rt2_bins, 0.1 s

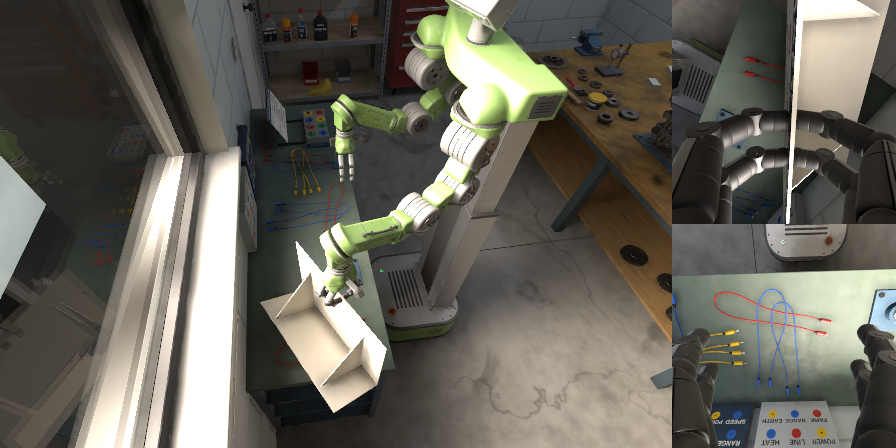R 368 -127 292, 0 0 -100, 0 100 0, 126, tips 18 -74 147, 18 74 147, -18 74 147, -18 -74 147. L 466 432 313, 0 0 -100, 88 48 0, 0, tips 18 12 129, 18 -2 129, -18 -2 129, -18 13 130. Base. Camera 535 922 1250, -8 -62 -78, -99 13 -1

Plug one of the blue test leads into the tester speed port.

0 128 128 128 128 128 128 0 128 128 128 128 128 128 128 128 128 128 128 128 114 137 127 128 128 139 255 128 128 128 128 128 128 128 128 128 128 128 128 128 128 128
